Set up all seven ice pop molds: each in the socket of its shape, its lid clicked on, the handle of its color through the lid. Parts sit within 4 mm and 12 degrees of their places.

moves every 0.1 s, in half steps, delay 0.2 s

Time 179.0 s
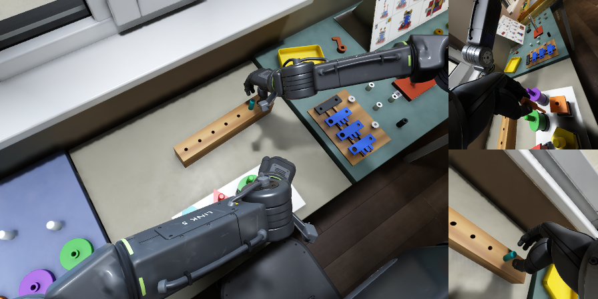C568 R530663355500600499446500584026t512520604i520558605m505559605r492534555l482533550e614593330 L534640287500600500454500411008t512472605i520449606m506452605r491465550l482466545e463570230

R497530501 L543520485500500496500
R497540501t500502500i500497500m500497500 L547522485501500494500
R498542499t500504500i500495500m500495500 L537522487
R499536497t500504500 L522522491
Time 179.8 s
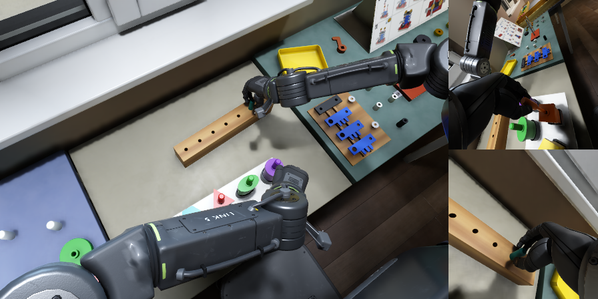C568 R529671356500600499446501584016t513524604i520553605m505553605r492534555l482533550e612597330 L542646285503600500454502411008t512472605i520449606m506452605r491465550l482466545e465575237

Rt500504500i500494500m500495500 L501514498
Rt500501500i499497500m500499500 L501508498
Rt501505499i499498499m500498499l500500499
Rt501507497m500498498r500500498l500500498
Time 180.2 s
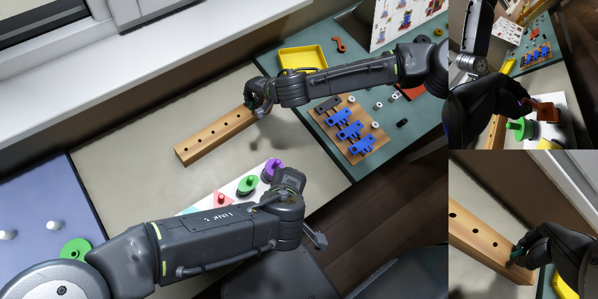C568 R529671356500600500446500584010t512526605i521548606m505549606r492534555l482533550e612597330 L542649285503600500454502411008t512472605i520449606m506452605r491465550l482466545e464577238

Rt501509497i499496498m500496498
Rt501508498r500500497l501500498
Rl501501498
hold
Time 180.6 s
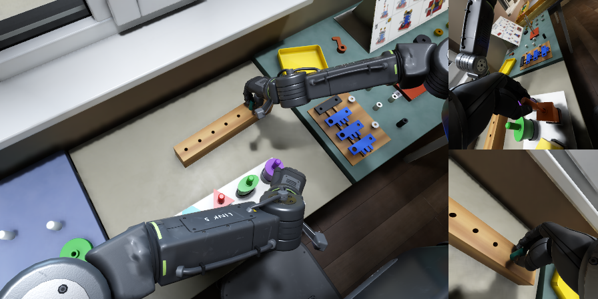C568 R529672356500600499446500584009t513527604i520548606m505549605r492534553l482533548e612597330 L542649285503600500454502411008t512472605i520449606m506452605r491465550l482466545e464578239

Rr500500498l500500498 L501506498
L501518498
L501536498
L501554498e499542520
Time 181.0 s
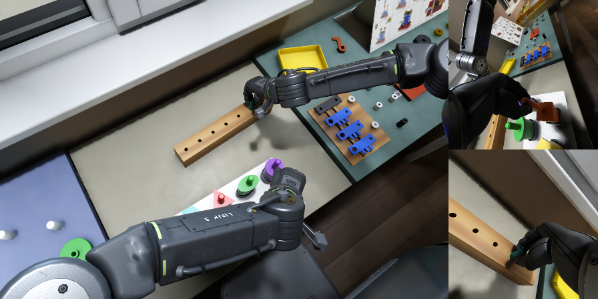C568 R529671356500600499446500584009t513527604i520548605m505548605r492534551l482533546e612597330 L542650285503600500454502411008t512472605i520449606m506452605r491465550l482466545e464578239

L499556497
Rr500501499l500501499 L500548496
L500532496t501496499i500503499m500501499
Lt499500500i500501500m500501500
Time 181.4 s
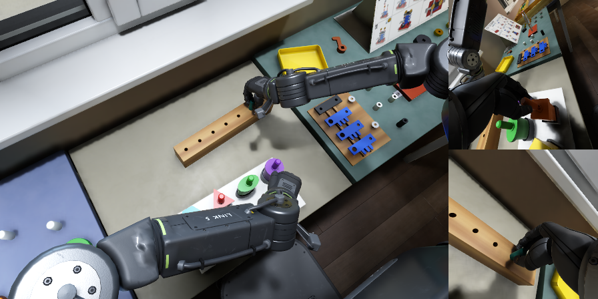C568 R529671356500600499446500584009t513527605i520548605m505548605r492534550l482533545e612597330 L542658285503600500454502411008t512472605i520449606m506452605r491465550l482466545e464584241

L501506498t500501500i500499500m500499500
Lt500502500i500498500m500498500
Lt500502500i500497500m500497500
Lt500503500i500497500m500496500
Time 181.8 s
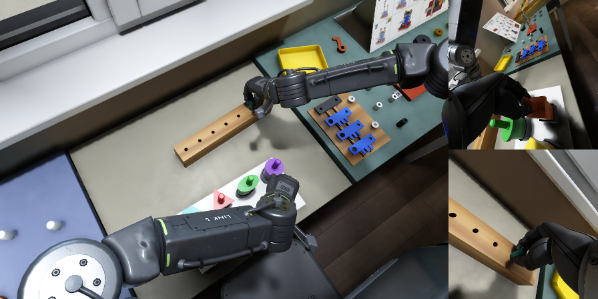C568 R529671356500600499446500584009t513527605i520548605m505548605r492535550l482534545e612597330 L542661284503600500454502411010t512473605i520449606m506452606r491465550l482466545e464587242

Lt500507500i499493500m500490500r500500502l500500501
Lm500492500r500501504l500500502
Li500496500
Lr500501503
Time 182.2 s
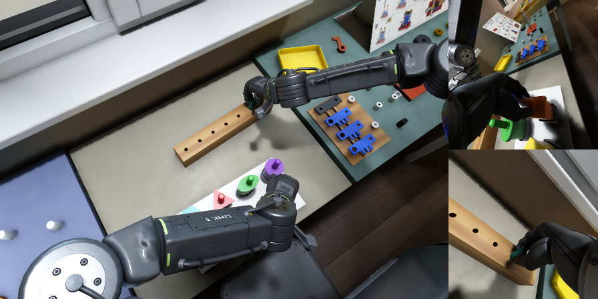C568 R529671356500600499446500584009t513527605i520548605m505548605r492535550l482534545e612597330 L542661285503600500454502411021t512478605i520443606m506445605r491465551l482466546e464587242

Lt501500500r500500502l500500501
Ll500500501
Lr500500501l500500501
Ll500500501
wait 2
R501490498 L499492497
R501476498 L499478497
R501446498 L495450497
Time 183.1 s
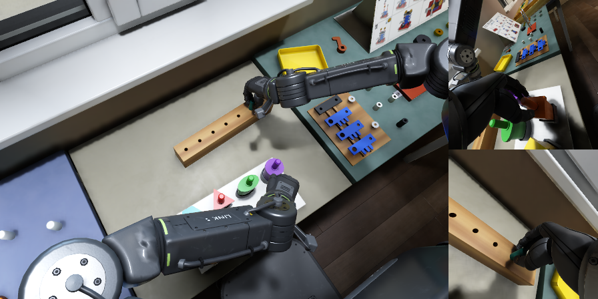C568 R529671356500600499446500584009t513527605i520548605m505548605r492535550l482534545e612597330 L542661285503600500454502411026t513480605i520441606m506441605r491466555l481466549e464587242

R501412498e512456495 L487418498
R497384492503498499500e513440491 L462406499499500502500
R493370479502492501500e512434488 L428414501
R480382455500484500500 L396438503
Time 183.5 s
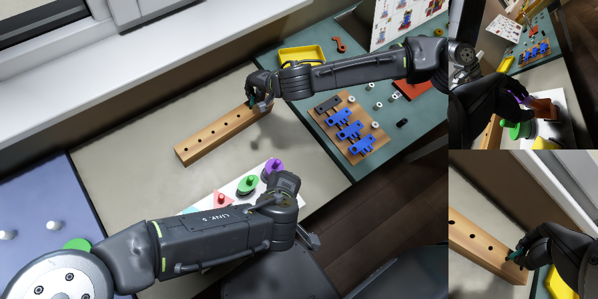C568 R529663356500600500446500584009t513527605i520548605m505548605r492535550l482534545e613594330 L541652285503600500454502411026t513480605i520441606m506441605r491466555l481466549e463582240

R465410425500470500500 L376464504
R453444401498460499500 L366480506
R447470385501454498500 L361490506501500503500
R445486380500452500500t500508498m500497499e462486495 L361492506e468524406
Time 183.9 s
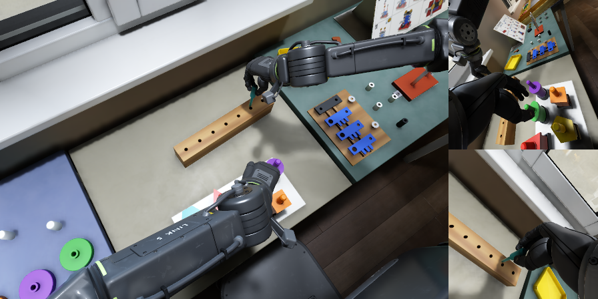C568 R526645349500600500438499578009t513527605i520548605m505548605r492535550l482534545e615584328 L525643285503600500454501411026t513480605i520441606m506441605r491466555l481466549e458572224

R446492378500450500500e456486494 L362492504e472532415
R444494377498450499500e450488493 L362492504e476538426
R446494378498450499500e445492493 L362492504e480542437
R444496377497450501500e444494492 L360494505
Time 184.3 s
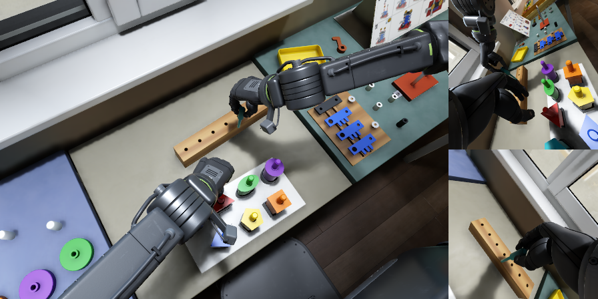C568 R517642330500600501419500559009t512527604i520548605m505549605r492535550l482534545e610581327 L502641287502600500454501411026t513480605i520441606m506441605r491466555l481466549e452576207

R446496378499450502500 L361492506500500504500
R446494378499450502500 L364492505
R446494378500450500500 L369490505
R447494381498452499500 L385492504
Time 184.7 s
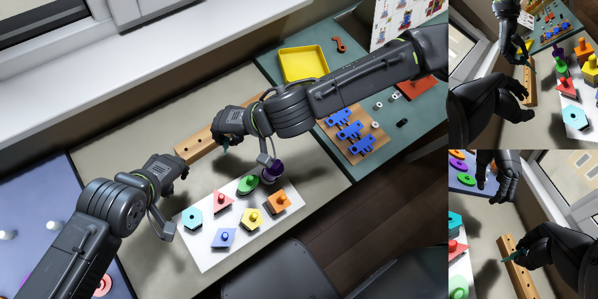C568 R507642310500600501406500534009t512527604i520548605m505549605r492535550l482534545e601580326 L479640288502600500454501411026t513480605i520441606m506441605r491466555l481466549e449583197

R448494383497452501500e425500477 L410494503
R455494396497458501500 L443496503
R466496419499468502500
R480496446499478502500
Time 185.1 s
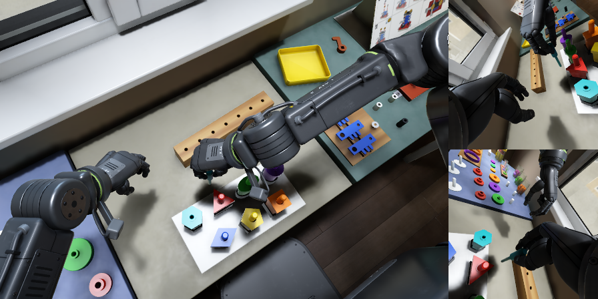C568 R498641291501600500400501508009t512527604i520548605m505549605r492535550l482534545e589579323 L461639288501600500454501411026t513480605i520441606m506441605r491466555l481466549e448587195

hold
L503498499
hold
hold
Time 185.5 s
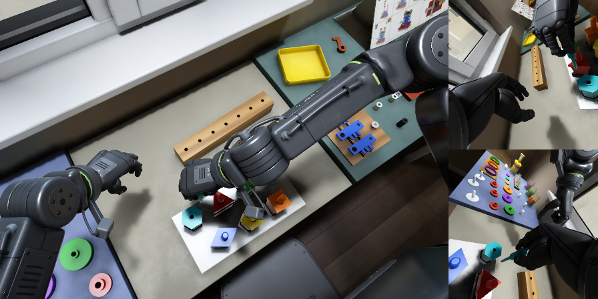C568 R494641282500600500400500495009t512527604i520548605m505549605r492535550l482534545e582579320 L458639289501600500454500411026t513480605i520441606m506441605r491466555l481466549e448588195

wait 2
R504498500 L504498500
Ri500497499m500496499 L506498501
hold
R504498500
hold
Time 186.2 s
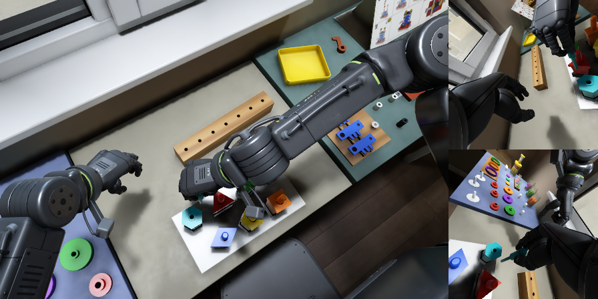C568 R495640282500600500400500495009t512527604i521548606m506549606r492535550l482534545e582580320 L458639289500600500454500411026t513480605i520441606m506441605r491466555l481466549e448588195

hold
R498502495
R494506486502500501500
R485514472
R479518461504500502500
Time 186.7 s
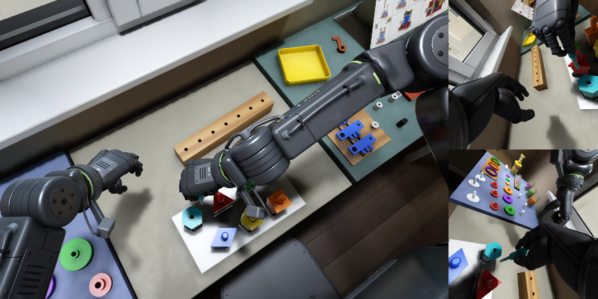C568 R495640282500600500400500495009t512527604i521548606m506549606r492535550l482534545e582580320 L459639289500600500454500411026t513480605i520441606m506441605r491466555l481466549e448588195

R477518460
R482516464504500502500
R491516478t502508498
R496516489
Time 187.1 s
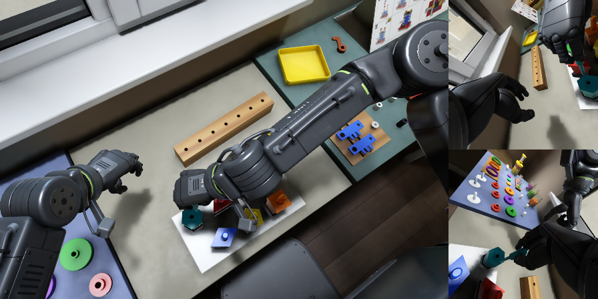C568 R491643277500600501400500495009t512527604i521548606m506549606r492535550l482534545e576581318 L459639289500600500454500411026t513480605i520441606m506441605r491466555l481466549e448588195

R502518496m499495497
R503518499
R503518499
R503518499
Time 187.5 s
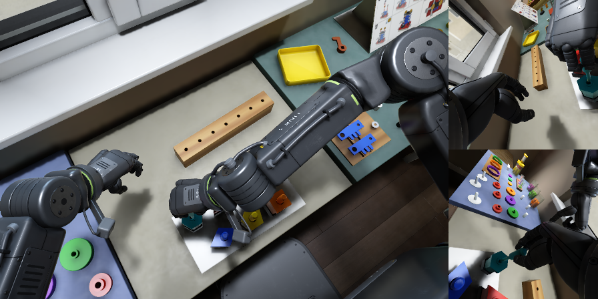C568 R490646275499600502400500495009t513527605i521548606m506549606r492535550l482534545e573582316 L459639289500600500454500411026t513480605i520441606m506441605r491466555l481466549e448588195

Rt500508498m500497499
hold
hold
hold
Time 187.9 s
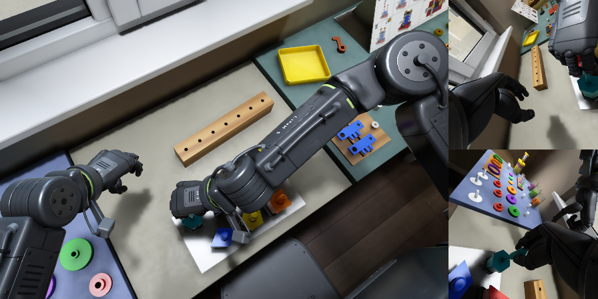C568 R490649275499600502400499495008t514527605i521548606m505548605r492535550l482534545e573584317 L459639289500600500454500411026t513480605i520441606m506441605r491466555l481466549e448588195

R503512499e496502498
R503528499
R503546499
R503556499
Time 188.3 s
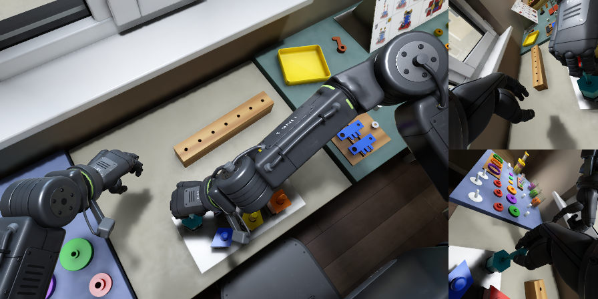C568 R490649275499600502400499495008t513527605i521548606m505548606r492535550l482534545e573584317 L459639289500600500454500411026t513480605i520441606m506441605r491466555l481466549e448588195

R503552499 L503498499
R504542500t500506499m500497499
Rt500502500i500499500m500499500
R503510499t500499500i500501500m500501500
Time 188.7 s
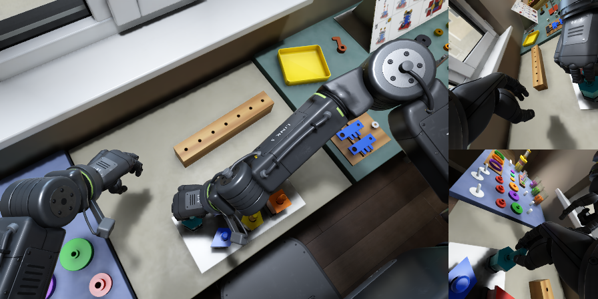C568 R490657275499600502400500495008t513527605i521548606m505548606r492535550l482534545e571589317 L459639289500600500454500411026t513480605i520441606m506441605r491466555l481466549e448588195

Ri500502500m500501500
Rt500498500i500502500m500502500
Rt500497500i500503500m500503500
Rt500494500i500507500m500507500r500500501l500500501
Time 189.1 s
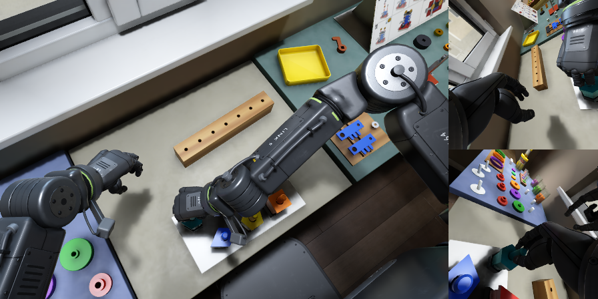C568 R490660275499600502400499495011t513526605i521549606m505550606r492535550l482534545e571591317 L459639289500600500454500411026t513480605i520441606m506441605r491466555l481466549e448588195

Rt500494500i499509500m500508500r500500502l500500502
Rt500496500i499507500r500500503l500500503
Rr500500503
hold
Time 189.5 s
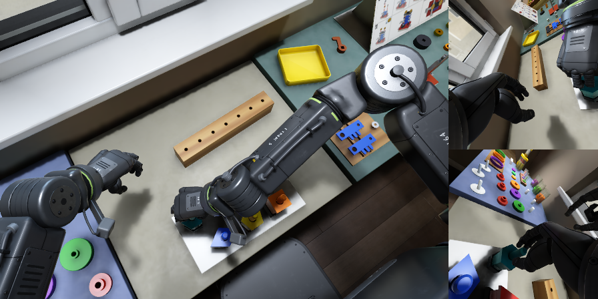C568 R490661275499600502400499495022t513521605i521556606m505556606r492535550l482534545e571591317 L459639289500600500454500411026t513480605i520441606m506441605r491466555l481466549e448588195

Rm500500499r500500502l500500501
Rl500500501
Rr500500502
R504498500r500499502l501499502
hold
R504496500
R504486500
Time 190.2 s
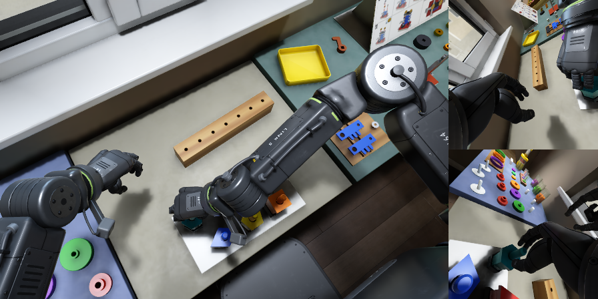C568 R490661275499600502400499495027t513519605i520559606m505558605r492534555l482533549e571591317 L459639289500600500454500411026t513480605i520441606m506441605r491466555l481466549e448588195

R504472500
R507444504e513460500
R514420513e528444502
R529410536498500499500e550438511
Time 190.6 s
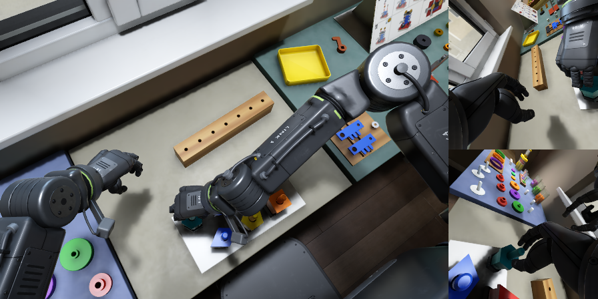C568 R490658275499600502400499495027t513519605i520559606m505558605r492533556l482533550e571590317 L459639289500600500454500411026t513480605i520441606m506441605r491466555l481466549e448588195

R545414558
R556426572496500498500
R560438578
R551454565
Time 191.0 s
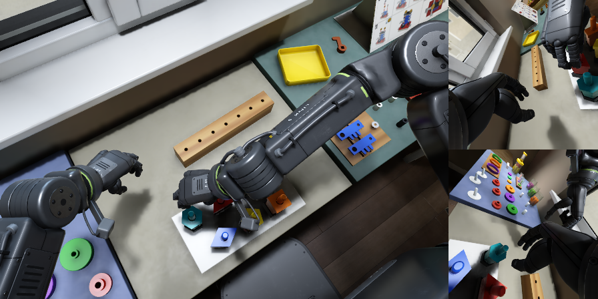C568 R494645281499600502400500495027t513519605i520559606m505558605r492533556l482533550e578581319 L459639289500600500454501411026t513480605i520441606m506441605r491466555l481466549e448588195

R537468547498500499500
R522482524
R510490512
hold
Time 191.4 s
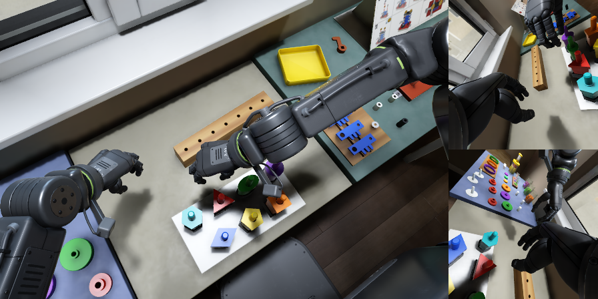C568 R502638291500600500400500495027t513519605i520559606m505558605r492533556l482533550e591578323 L459639289500600500454500411026t513480605i520441606m506441605r491466555l481466549e448588195

hold
hold
hold
hold
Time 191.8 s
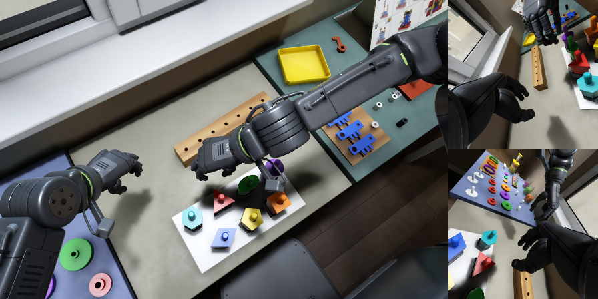C568 R502637292500600500400500495027t513519605i520559606m505558605r492533556l482533550e593578324 L459639289500600500454500411026t513480605i520441606m506441605r491466555l481466549e448588195

hold
hold
hold
hold
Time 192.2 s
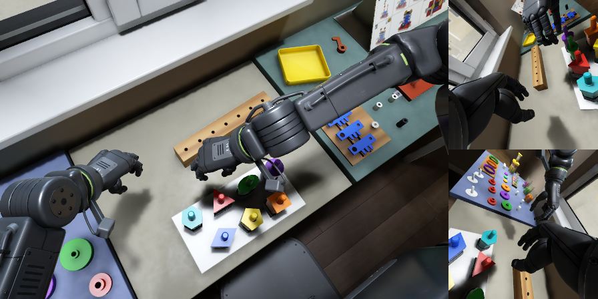C568 R502637292500600500400500495027t513519605i520559606m505558605r492533556l482533550e593578324 L459639289500600500454500411026t513480605i520441606m506441605r491466555l481466549e448588195

hold
hold
hold
hold
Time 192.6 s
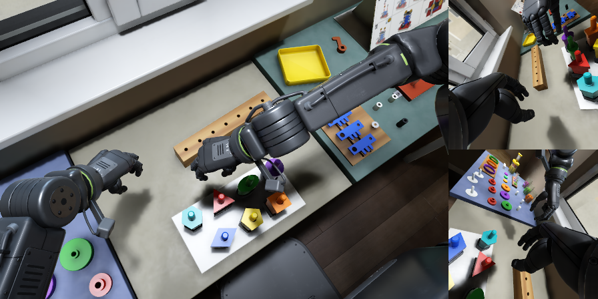C568 R502637292500600500400500495027t513519605i520559606m505558605r492533556l482533550e593578324 L459639289500600500454500411026t513480605i520441606m506441605r491466555l481466549e448588195

done
